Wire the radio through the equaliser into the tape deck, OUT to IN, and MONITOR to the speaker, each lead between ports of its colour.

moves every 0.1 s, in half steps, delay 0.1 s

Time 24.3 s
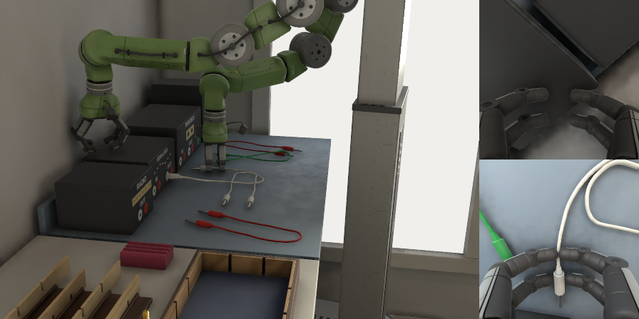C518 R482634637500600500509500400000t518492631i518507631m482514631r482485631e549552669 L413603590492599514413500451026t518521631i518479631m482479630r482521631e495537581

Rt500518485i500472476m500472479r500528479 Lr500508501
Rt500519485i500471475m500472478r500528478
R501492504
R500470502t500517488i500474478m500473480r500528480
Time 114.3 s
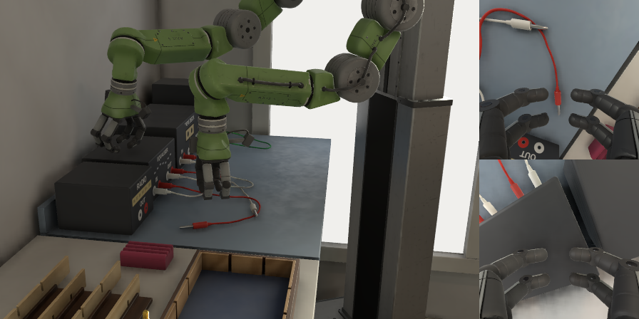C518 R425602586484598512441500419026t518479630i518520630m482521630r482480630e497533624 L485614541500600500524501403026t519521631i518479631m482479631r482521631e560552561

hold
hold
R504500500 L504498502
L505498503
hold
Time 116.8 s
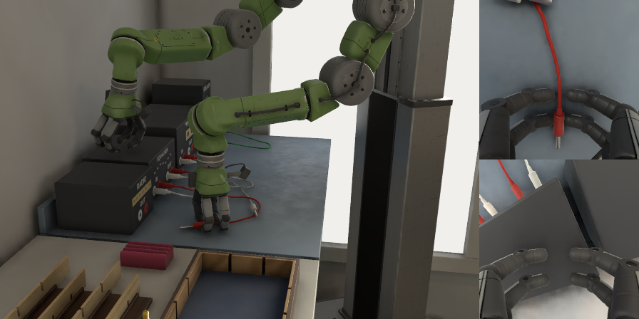C518 R425602586484598512441500419026t518479630i518521630m482521631r482479631e498533624 L483634542499600500532500405012t519515630i518487630m482487631r482514631e557554560

Lt500496500i500505500
Lt500496500i500505500
Lt500497501
Lt500497501i500504501
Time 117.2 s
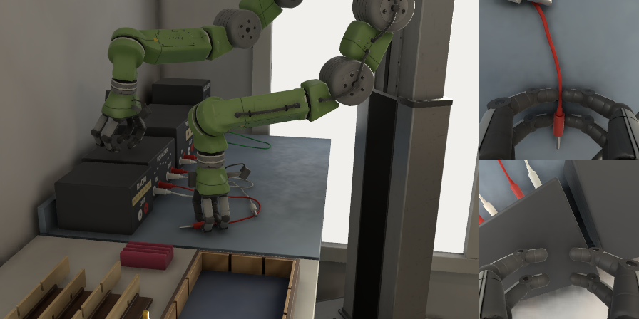C518 R425602586484598512441500419026t518479630i518521630m482521631r482479631e498533624 L483634542499600500532500405002t519510630i518492630m482486630r482514630e557554560

Lt500497501i500504501
Lt500497500i500505500
Lt500496500i500505500
Lt500497498i500506497m500506498r500494498
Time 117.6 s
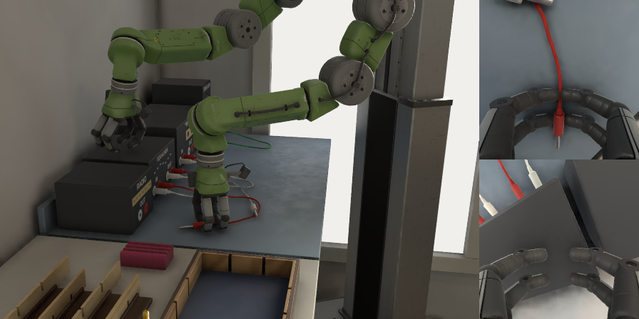C518 R425602586484598512441500419026t518479630i518521630m482521631r482479631e498533624 L483634542500600500532500405000t519509631i518493631m482486630r482515630e557554560

Lt500489492i500518488m500517490r500482490
Lt500482486i500527477m500527481r500473481
L504492500t500480484i500529474m500528478r500472478
L504470502i500527477
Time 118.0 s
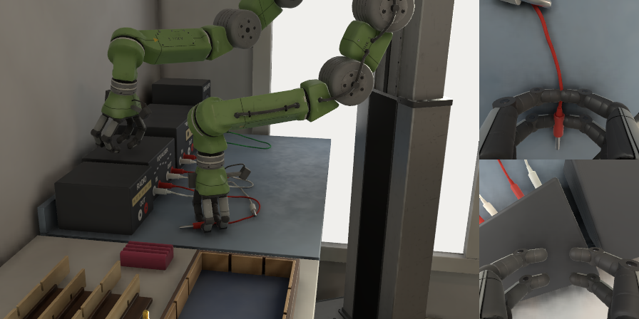C518 R425602586484598512441500419026t518479630i518521630m482521631r482479631e497533624 L484634542500600500532500405000t519506629i518497628m482489628r482512628e557554560

L500450500t500482487m500527480r500473480
L502446501
L502458501t500482486
L501480503
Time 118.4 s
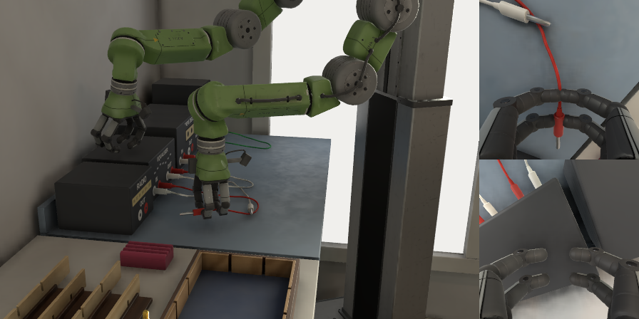C518 R425602586484598512441500419026t518479630i518521630m482521631r482479631e498533624 L484625542499600500532500405000t519506629i518496629m482489628r482512628e559553561

hold
hold
L502498501
hold
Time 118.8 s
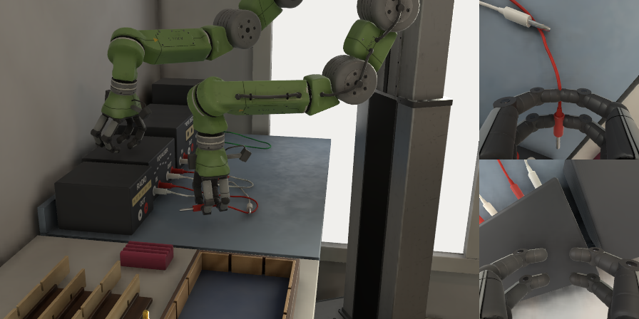C518 R425602586484598512441500419026t518479630i518521630m482521631r482479631e498533624 L484624542500600500532500405000t519506629i518496629m482489628r482512628e559553561

hold
R503496495499488502500 L495500504500508500500
R502496483501474503500 L485500508500518500500
R499494466502452505500 L470504514499534502500
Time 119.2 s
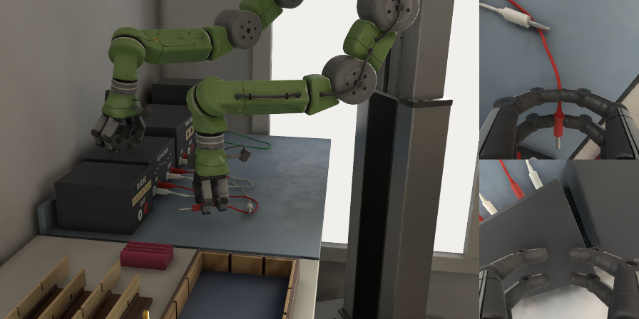C518 R425602585483598511446500416026t518479630i518521630m482521631r482479631e498533624 L483624543500600500528500404000t519506629i518496629m482489628r482512628e559553561

R496490451503432508500 L460510522500548504500
R498490443503418508500 L454518524499554506500
R496490437502412510500 L455524522501552507500
R496492437499410511500 L462522517500534504500
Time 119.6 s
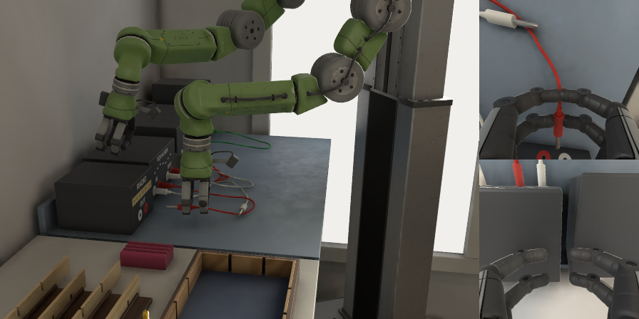C518 R424600574474597502494500400026t518479630i518521630m482521631r482479631e500533622 L474627547497600500494500400000t519506629i518496629m482489628r482512628e552552560

R498494438497412510500 L475516510501514503500
R497498445495416509500 L488506505
R496504451494426508500
R498518470495452504500 L502498501
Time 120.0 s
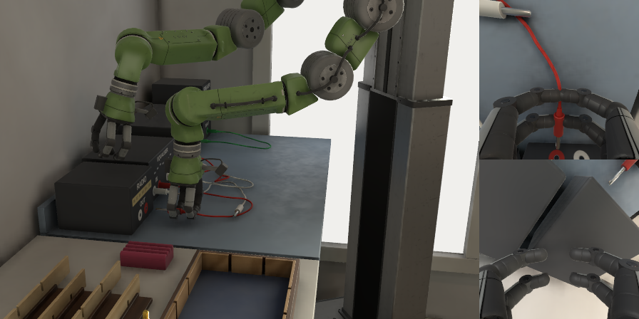C518 R423600561473595483554501416026t518479630i518521630m482521631r482479631e500532621 L469630548496600501483501401000t519506629i518496629m482489628r482512628e547551560

R500532487496480503500
R503536499497494501500
R503532504
R503522504t500500501
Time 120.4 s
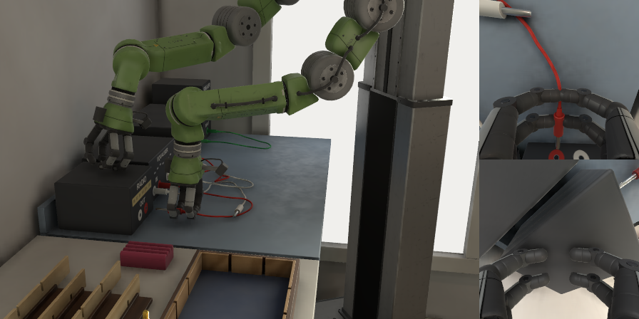C518 R422605557474594477567500426026t518479629i518520629m482521631r482479631e497531620 L469630548495600501484501401000t519506629i518496629m482489628r482512628e547551560

hold
Rt500500503i500501503
hold
Rt500500504i500501504
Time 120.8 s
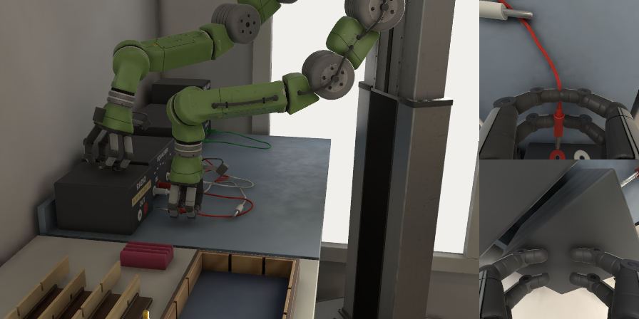C518 R422605557474594477567500426026t518479629i518521628m482521631r482479631e496529619 L469630548495600501484500401000t519506629i518496629m482489628r482512628e546551560

hold
L498500499
Rt500499504i500501504
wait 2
Ri500501504 L483500503498502499500
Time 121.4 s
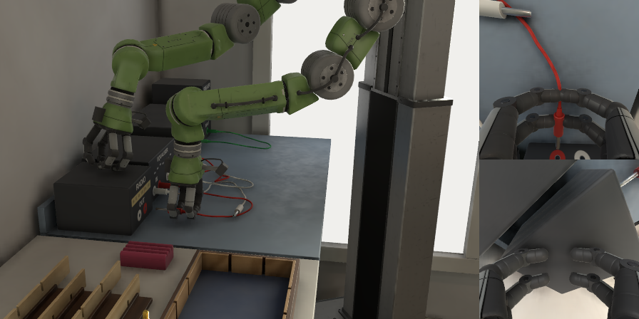C518 R422605557474594477567500426025t518480630i518521630m482521631r482479631e496529619 L469630548495600501484500401000t519506629i518496629m482489628r482512628e546551560

Rt500498504 L469500504
L466498505
R507524508i500501504 L473500504
L470498505
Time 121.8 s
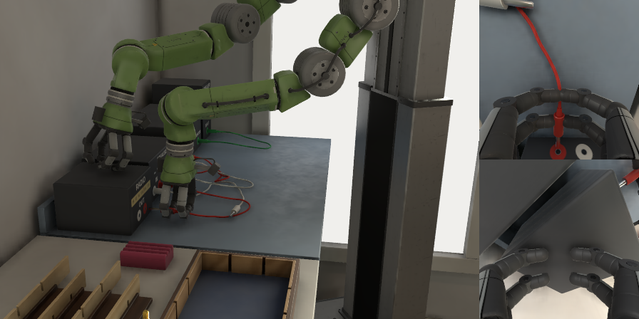C518 R422605556474594477567500426025t518480631i518521630m482521631r482479631e496529619 L464630549496600500483500401000t519506629i518496629m482489628r482512628e541549559

Rt500497503 L463498506
L461498507
L456494507
L455494509
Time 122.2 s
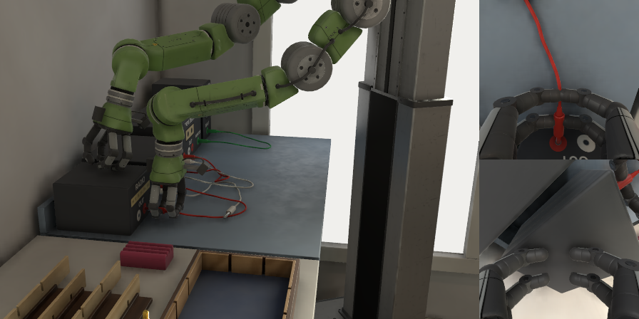C518 R422605556474594477567500426025t518479631i518520631m482521631r482479631e496529619 L459630550496600501483500401000t519506629i518496629m482489628r482512628e534546559

Ri500504503 L451490509
L453488508r500473482
Rt500501501i500506502 Lr500473480
Rt500501501 L495496502500502500500
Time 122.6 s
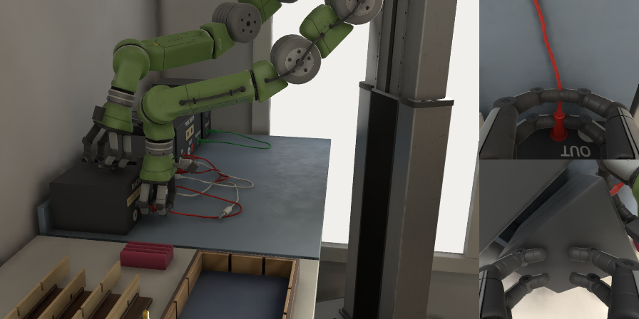C518 R422604556473593477567501426026t518477632i518519631m482521631r482479631e496529619 L453630551496600501483500401000t519506629i518496629m482489628r482512628e527542559

Rt500501502i500505503 L503496499
Ri500505503 L513498497m500527480
Ri500505503 L521500499
R512524511501502498500 L520502501
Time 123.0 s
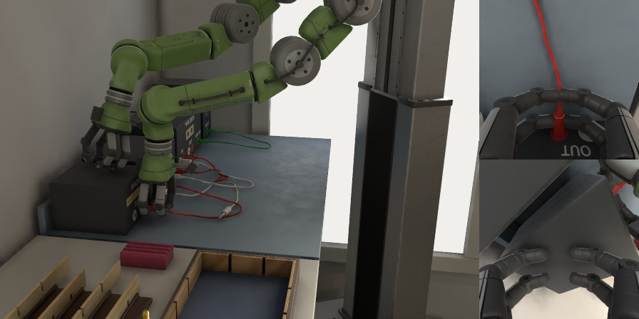C518 R421605556474594477567500426026t518479631i518521630m482521631r482479631e496529619 L453629550496600501482500402000t519506629i518496629m482489628r482512628e529543559

R512524511 L517502502r500472479
hold
hold
R512518511t501494502i500505503m500503500r500497500 Lt499485488i500524480m500524482r500474482
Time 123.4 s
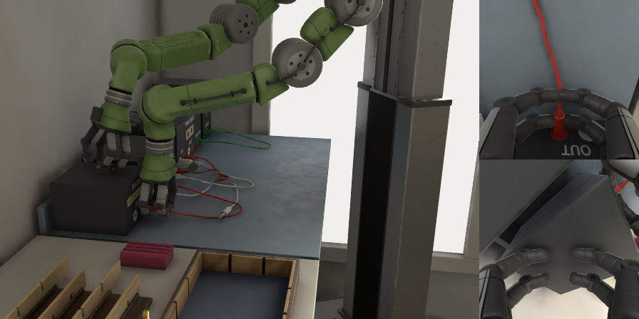C518 R421605556474594477567500426026t518481630i518523630m482521631r482479631e496529619 L454629550496600501482500402000t519506629i518496629m482489629r482512629e530544559

R512512511500500500500t501493502i500505504 L514504503t499496495i500510492m500512492r500487492
Rm500502500 L513502502t500510501i500490500m500496500r500503500
Rt500493502 L508502502t500515503i500483502m500490502r500509502
Ri500506503 Lt500516503i500480503m500489502r500510502
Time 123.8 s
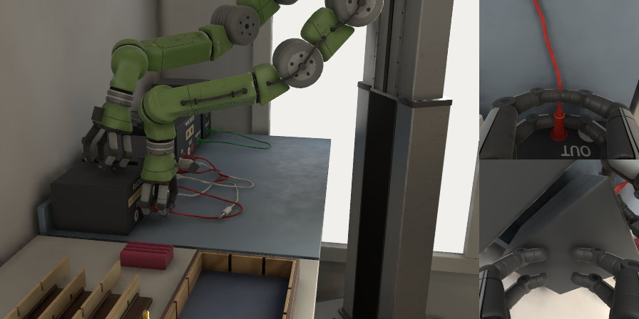C518 R422605556474594477567500426029t519478631i518523630m482523631r482477631e497530619 L454629550496600501482500402000t518508628i518496628m482488629r482513629e531544559

Ri500506503 Lt500509501m500491502r500509502
Lt500502499i500495500m500497500r500503500
R508512506 L500498500i500500499
R508504506t500497502i500507503 L504482500i500502500m500501500
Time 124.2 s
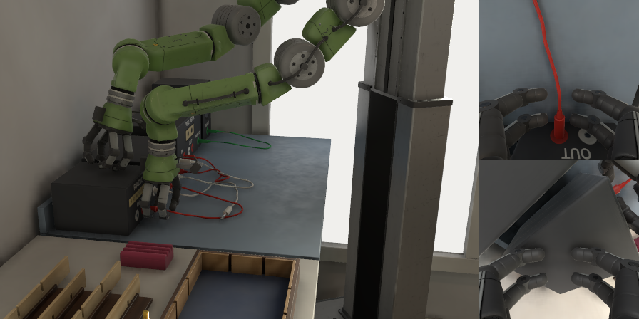C518 R422605557474594476567500426031t519475631i518523630m482523631r482476631e497530619 L455630550496600501482500402029t518523631i518477631m482478631r482523631e531544559

R509492505t500498502 L511466501500496500500t500499500r500499500
R517478493 L531458505500480500500
R528466476500496500500t500501500 L555460508500462500500
R546470454500488500500t500503499i500497499 L583468513499438497500
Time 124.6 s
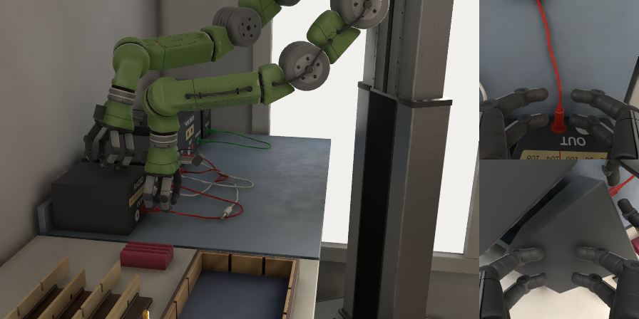C518 R423603556475594477567500426039t519473632i518528633m482523631r482476631e498531620 L457624551496600501488500401026t518521630i518479631m482479631r482522630e536546560

R559482438500484500500t500505498i500503497m500498500r500503500 L604476517500418496500
R551492448500486500500t500505499i500497498 L613484517502410496500
R533494465500490500500i500493498m500498500 L614486518502408496500
R515498483t500502498i500490497m500494497r500505497 L612486519502408496500
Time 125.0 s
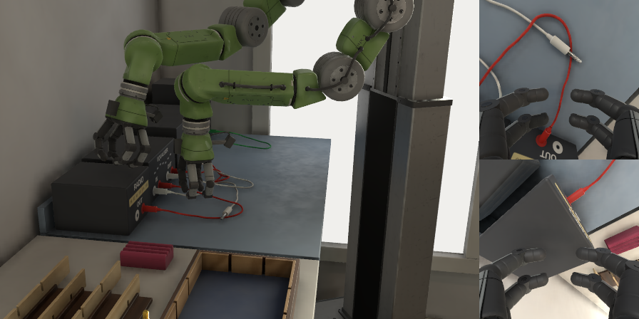C518 R433599545477594475574500433035t519478631i518529631m482522631r482478631e502531616 L477618553497600499540501408026t518521630i518479631m482479631r482521631e556552562

Rt500499500i500498500m500499500r500501500 L612486519502410496500
Rt500498500i500499500m500499500r500501500 L609486520502412496500
Rt500504498i500493497m500493497r500507497 L599488517502420496500
Rt500501500i500498500m500502500r500498500 L574492513501440498500
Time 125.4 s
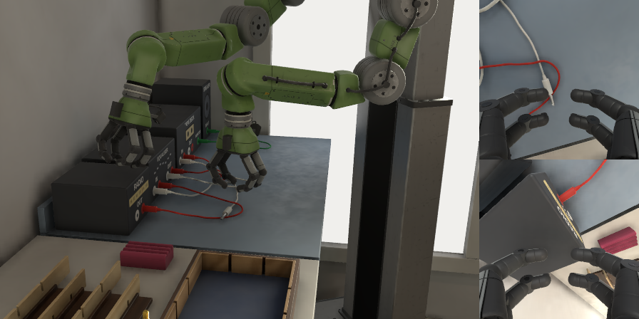C518 R435599543477594474575500434028t519478630i518523630m482519630r482481630e502530614 L500615557499600500588501452026t518521630i518479631m482479631r482521631e578554565

Ri500500501m500503501r500497501 L547494508501462498500
L522498505501482498500
L508500502
hold
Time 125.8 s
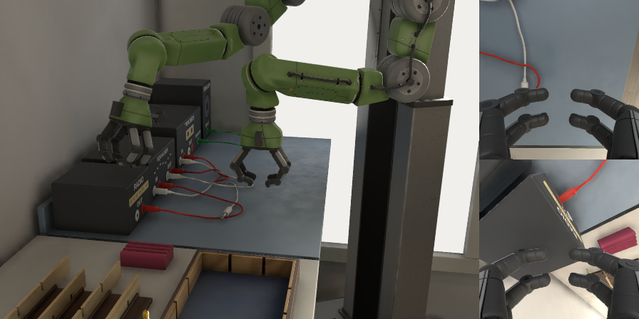C518 R435598543477594474575500434025t519480630i518520630m482520630r482480630e502530614 L511614558499600500598501481026t518521630i518479631m482479631r482521631e589553566

hold
hold
hold
L503498504
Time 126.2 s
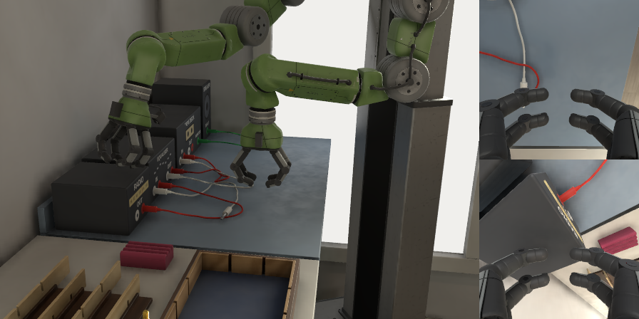C518 R435599543477594474575500434025t519479630i518521631m482521630r482479630e502530614 L511614558500600500598500481026t518521630i518479631m482479631r482521631e589553566

L503498504
L503500504
hold
hold
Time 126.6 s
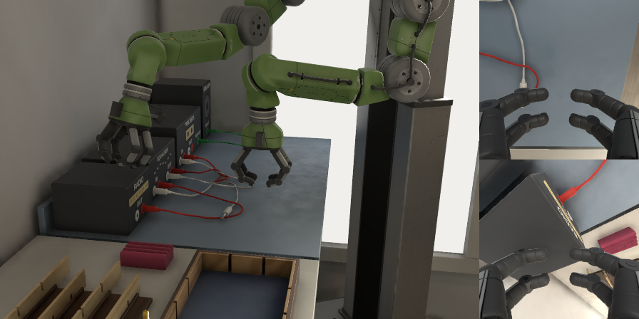C518 R435599543477594474575500434025t519479630i518521631m482521630r482479630e502530614 L512614559500600500598500481026t518521630i518479631m482479631r482521631e589553566

hold
B502501495
B508503480
B515505462
B520507450
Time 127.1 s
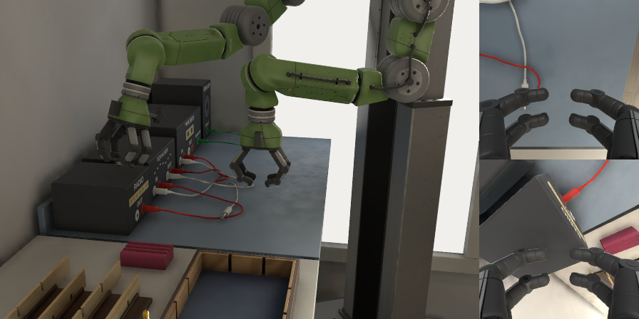C518 R434598544477594474575500433025t519479630i518521631m482521630r482479630e501530615 L511614559500600500598500480026t518521630i518479631m482479631r482521631e587553565

B521507449
B517506457
B510504475
hold
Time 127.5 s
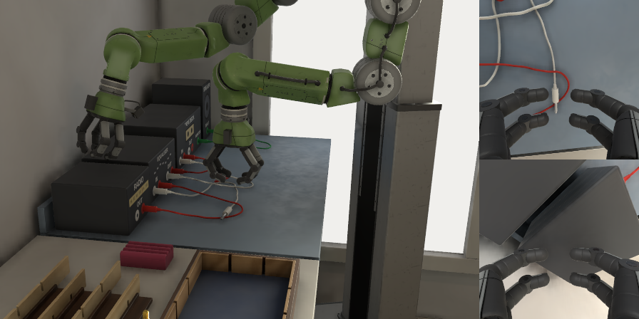C518 R416599561474594478564500423025t519479630i518521631m482521630r482479630e494530621 L494614564500600500594500466026t518521630i518479631m482479631r482521631e572553559

hold
hold
hold
hold
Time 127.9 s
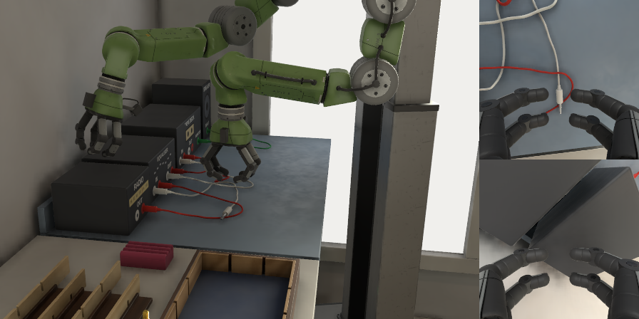C518 R416598563473594479562500422025t519479630i518521631m482521630r482479630e495530622 L494614565500600500593500464026t518521630i518479631m482479631r482521631e571553558

hold
hold
hold
hold
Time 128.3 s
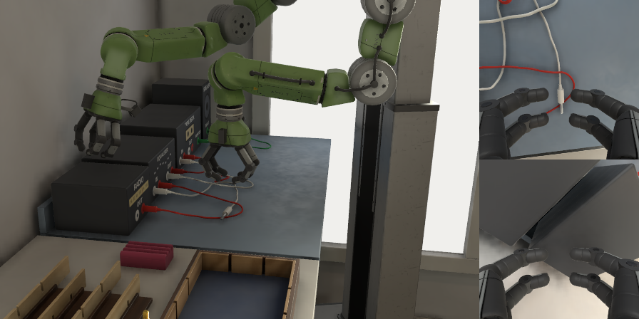C518 R415599563474594479562500422025t519479630i518521631m482521630r482479630e494530622 L493614565500600500593500464026t518521630i518479631m482479631r482521631e571553559

hold
L501510502500498500500
L498526501500494500500
L495548503500490500500
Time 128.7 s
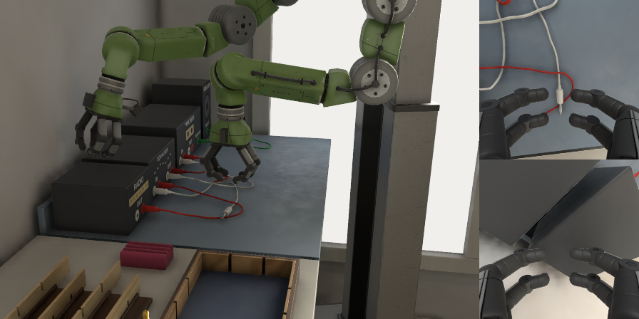C518 R416598563473594479562500422025t519479630i518521631m482521630r482479630e494530622 L494614565500600500593500464026t518521630i518479631m482479631r482521631e571553559

L493564502500488500500
L497566503
L499554502499496502500
L502540501
